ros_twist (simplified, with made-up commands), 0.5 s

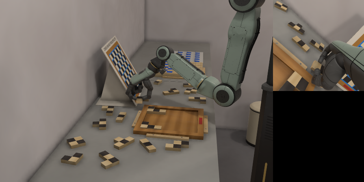R 524 113 54, 0 -2 -100, 80 61 -1, 12, tips 23 34 130, 24 76 131, 8 54 76, -14 51 68. Base. Camera -466 1293 660, 61 -71 -34, -76 -65 0

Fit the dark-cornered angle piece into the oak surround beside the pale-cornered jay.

twist: {linear: {x: 0.047, y: 0.087, z: -0.016}, angular: {x: 0.00, y: 0.01, z: -0.23}}
gripper: {position: 0.000}
thumb: {thumb_x: 0.000, thumb_y: 0.000, thumb_z: 0.000}
index: {index_x: 0.000, index_y: 0.000, index_z: 0.000}
middle: {middle_x: 0.000, middle_y: 0.000, middle_z: 0.000}
ring: {ring_x: 0.000, ring_y: 0.000, ring_z: 0.000}
cmd_vel: {linear: {x: 0.000, y: 0.000}, angular: {z: 0.000}}
